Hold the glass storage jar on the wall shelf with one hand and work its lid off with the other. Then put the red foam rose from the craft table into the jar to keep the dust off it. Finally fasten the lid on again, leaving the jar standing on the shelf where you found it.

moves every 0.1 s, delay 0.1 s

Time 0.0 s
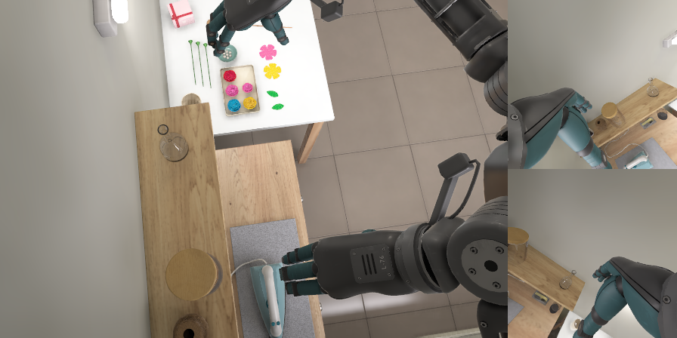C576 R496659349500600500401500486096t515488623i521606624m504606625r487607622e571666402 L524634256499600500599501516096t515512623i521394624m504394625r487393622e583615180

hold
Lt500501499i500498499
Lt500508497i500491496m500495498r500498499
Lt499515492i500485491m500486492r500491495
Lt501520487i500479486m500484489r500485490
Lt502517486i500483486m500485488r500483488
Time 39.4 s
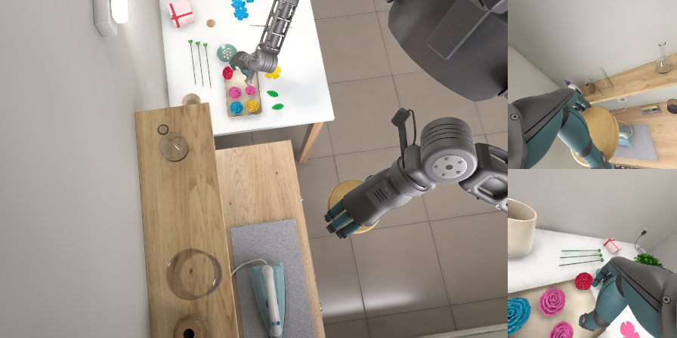C576 R483864443500600500425500567038t514510624i515583625m506543574r490540566e541754481 L544689283500600500581500559094t514511623i520402625m504401625r487406622e647664266

Rt501498500i500502500e525513497
R500500501500498500500t501496500i500504500e518509498
R499500501500496501500
R497501502500491501500
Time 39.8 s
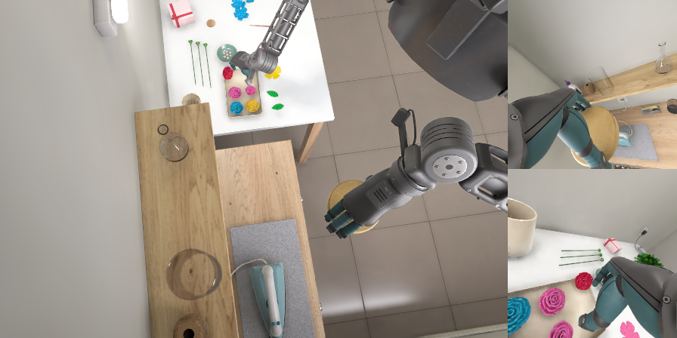C576 R483864443500600500425501566041t515509624i515585625m506543574r490540566e547758481 L544689283500600500581500559094t514511623i520402625m504401625r487406622e647664266

R496501502500487500500t500499500
R495501503500483500500
R495502504500482500500
R495502504500481500500
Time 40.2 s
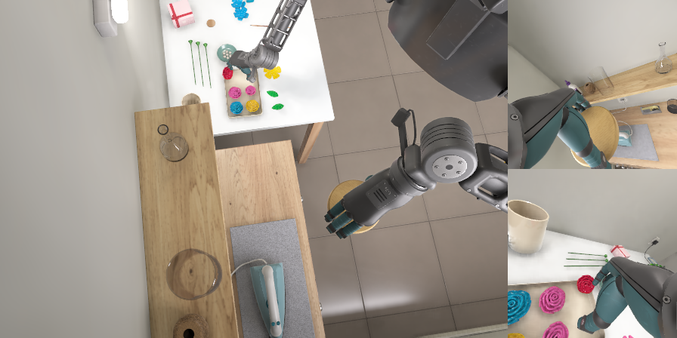C576 R482865444500600500414500551044t515506624i515587625m506543574r490540566e546755483 L544689283500600500581500559094t514511623i520402625m504401625r487406622e647664266

R494501503500481500500
R494502503500481500500e489487507
R495502503500481500500
R495502503500481500500
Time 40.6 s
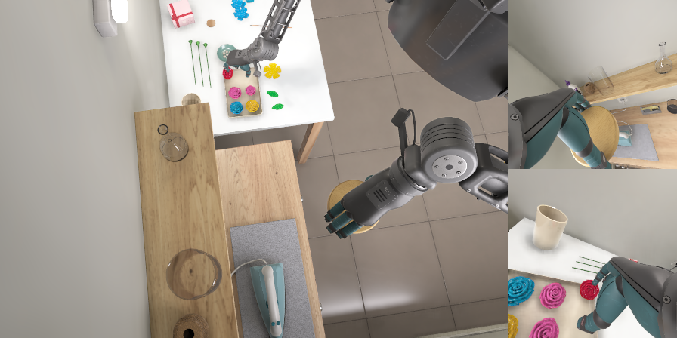C576 R480865446500600500403500526044t515506624i515587625m506543574r490540566e543750487 L544689283500600500581499559094t514511623i520402625m504401625r487406622e647664266

R495502504500481500500 Lt502450501
R495502504499481500500
R494501503499481500500
R494501503500481500500
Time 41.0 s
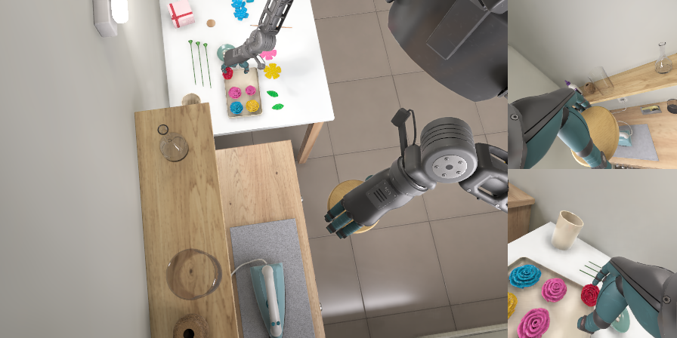C576 R477866447500600500400500498044t515506624i515587625m506543574r490540566e539746488 L544689283500600500581500559094t515511623i520402625m504401625r487406622e647664266

R494501503500481501500
R495502503500481501500
R496502504500482500500
R494502503500482500500
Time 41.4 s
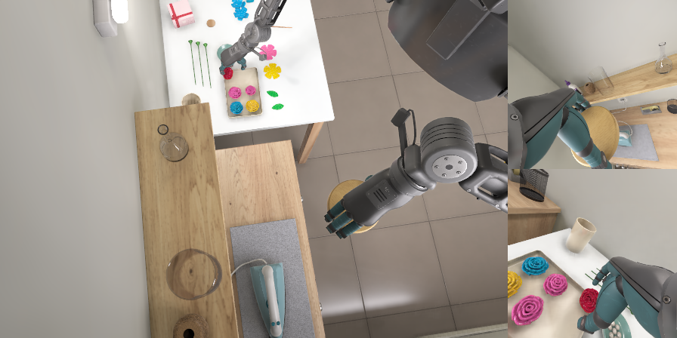C576 R475867449499600500405500470044t515506624i515587625m506543574r490540566e538745489 L544689283500600500581499559094t515511623i520402625m504401625r487406622e647664266

R493501503499481500500
R495502503500481500500
R495502504500481500500
R494502503500481500500
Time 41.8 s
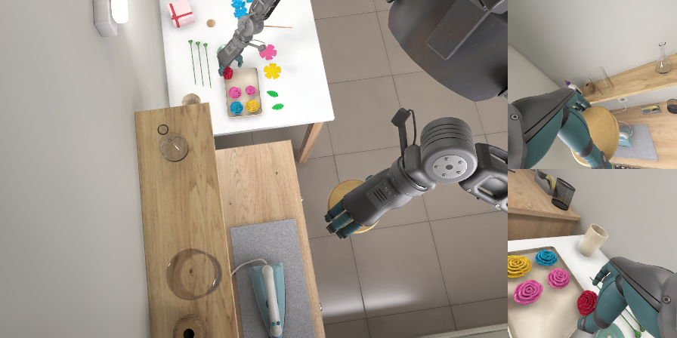C576 R473868450500600500417500445044t515506624i515587625m506543574r490540566e539747488 L544689283500600500581499559094t515511623i520402625m504401625r487406622e647664266

R495502503500481500500
R494501502500482500500
R495501503500483500500
R496501502500487500500e496508490
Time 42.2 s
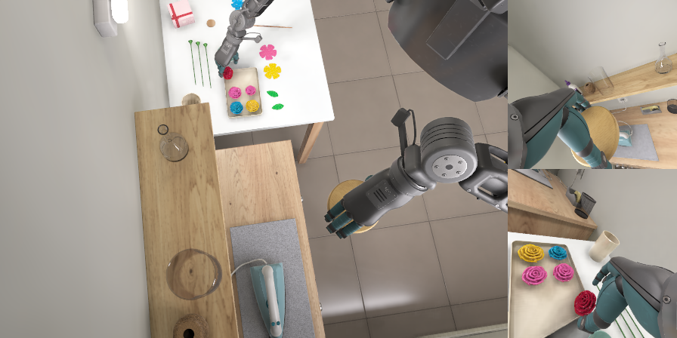C576 R470868451500600500435500424044t515506624i515587625m506543574r490540566e539751484 L544689283500600500581500559094t515511623i520402625m504401625r487406622e647664266

R498501502500491500500
R499501501500495500500
hold
hold
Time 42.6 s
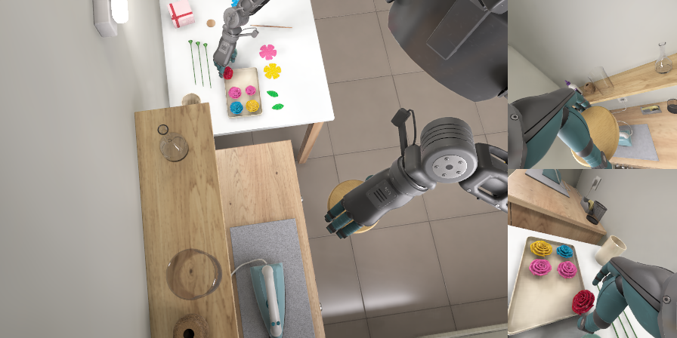C576 R469869452500600500447500415044t515506624i515587625m506543574r490540566e537753480 L544689283500600500581500559094t515511623i520402625m504401625r487406622e647664266

hold
hold
R500504498
R500510496500499500500
R500514495
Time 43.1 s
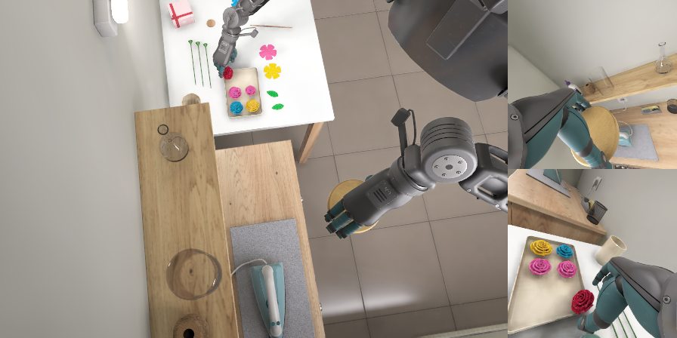C576 R469869452500600500447500415044t515506624i515587625m506543574r490540566e537754480 L544689283500600500581500559094t515511623i520402625m504401625r487406622e647664266

R500514497
R500512499 Lt500450501i500532500
R500510499
R500506499
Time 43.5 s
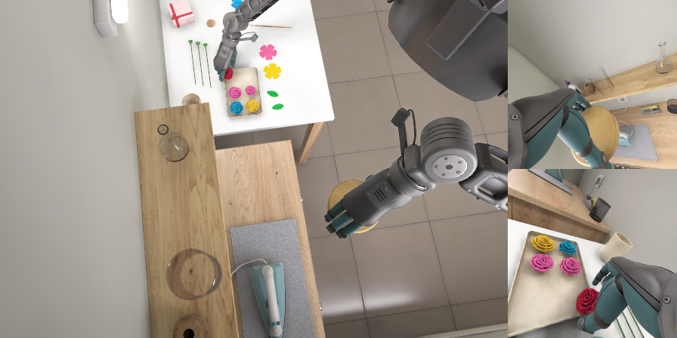C576 R469875451500600500448500415044t515506624i515587625m506543574r490540566e536759473 L544689283500600500581500559094t515511623i521402625m504401625r487406622e647664266

hold
R500500501
hold
Rt500506500i500493500
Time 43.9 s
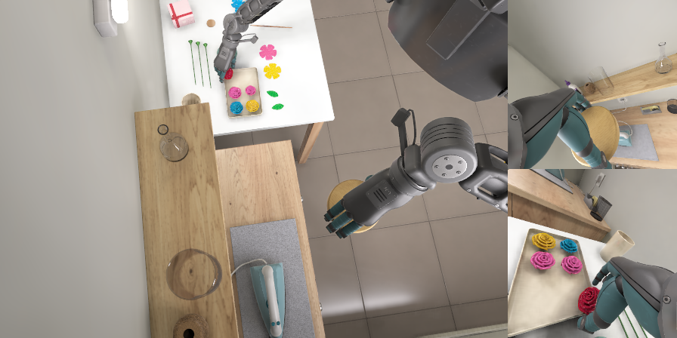C576 R469876451500600500448500415044t515506624i515587625m506543574r490540566e536760471 L544689283500600500581500559094t515511623i522402625m504401625r488406622e647664266

Rt500512500i500487500
Ri500488500
Rt500509500i500495500
Rt500502500i500497500
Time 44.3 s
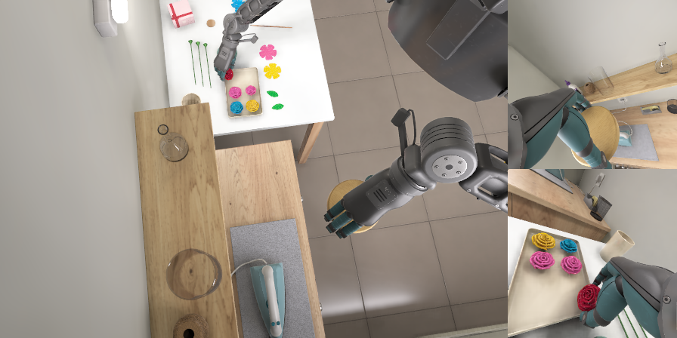C576 R469876451500600500448500415029t515516624i515576625m506543574r490540566e536760471 L544689283500600500581500559094t515511623i522402625m504401625r488406622e647664266

Rt500502500
Rt500499500i500499500
Rt500504499i500495499m500500499
Rt501509499i501491499m500500497r500500497
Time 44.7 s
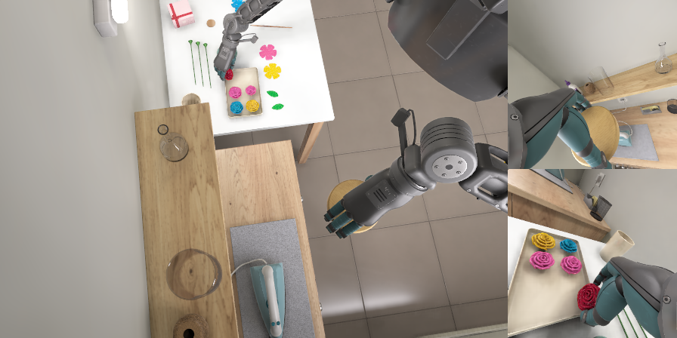C576 R469876451500600500448500415028t515516625i515575625m506543574r490540566e536760471 L544689283500600500581500559094t515511623i522402625m504401625r488406622e647664266

Rt501512498i501488498
Rm500500497r500500497
Rt500505499i501495499m500500497r500500497
Rt500496501i500504501m500500497
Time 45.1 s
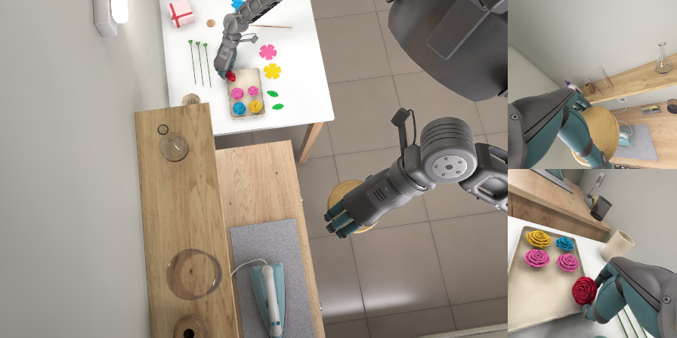C576 R469876451500600500448500415012t516527623i516565624m506543571r490540563e536760471 L544689283500600500581499559094t515511623i522402625m504401625r488406622e647664266

Rt500494501i500506501m500500497r500500497
Rt499493502i499508502m500500505r500500505
Rt499496501i499505501
Lt502450501i498532499
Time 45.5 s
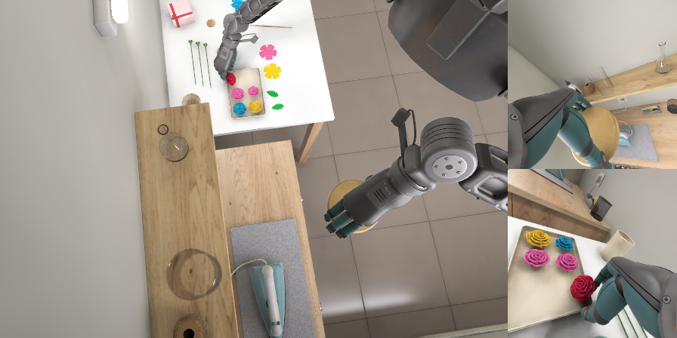C576 R469876451500600500448500415021t515521624i515572625m506543571r490540563e536760471 L544689283500600500581500559094t515511623i522402625m504401625r488406622e647664266

hold
hold
R500497500500502500500t500493500i500507500
R500494500500504500500t500486500i500514500
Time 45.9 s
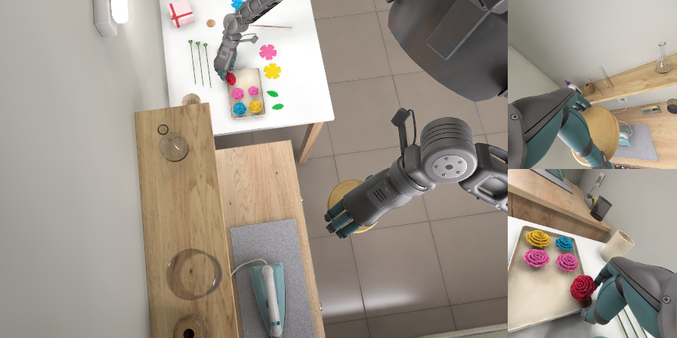C576 R469876451500600500448500415023t515520625i515573626m506543574r490540566e536760471 L544689283500600500581500559094t516511623i521402625m504401625r488406622e647664266

R500492502500506500500
R500492500500508500500
R502494498500512500500
R503497497500515500500
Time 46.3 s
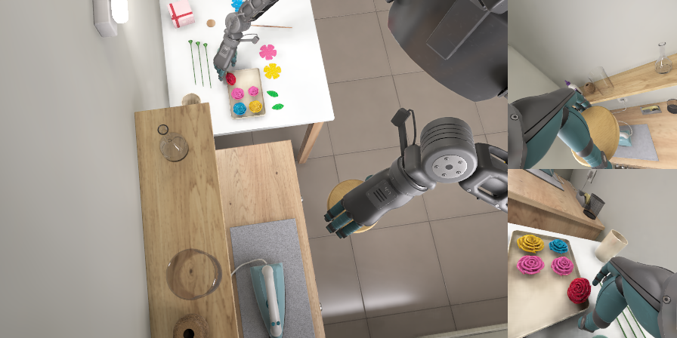C576 R469873450500600500439500421043t515507625i515587626m506543574r490540566e538757476 L544689283500600500581500559094t516511623i521402625m504401625r488406622e647664266

R504499497500517500500
R503499496500517500500
R503499496500518500500
R503499495500518500500
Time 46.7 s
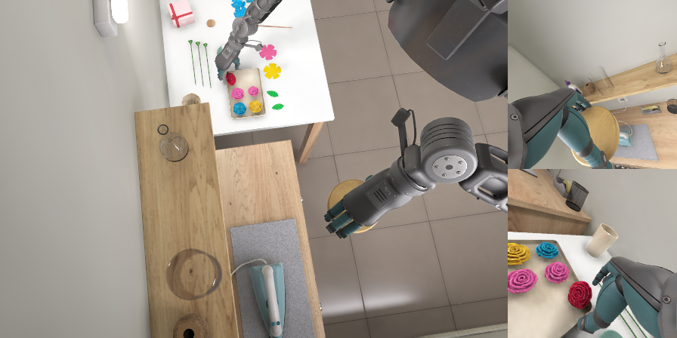C576 R471872449500600500422500438044t515506625i515587626m506543574r490540566e540754481 L544689283500600500581499559094t516511623i521402625m504401625r488406622e647664266

R504500495500518500500
R503499496500518500500
R503499496500518500500
R504499496500518500500
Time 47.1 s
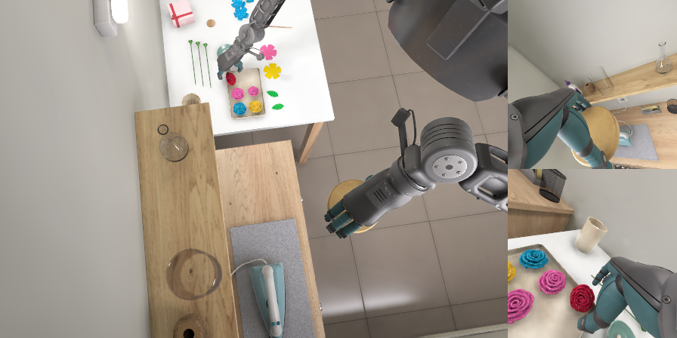C576 R472872447500600500408500461044t515506625i515587626m506543574r490540566e538751484 L544689283500600500581500559094t516511623i521402625m504401625r488406622e647664266

R504500496500518500500e494498499
R504500496500518500500 Lt500450501
R503499495500517500500
R504500496500515499500
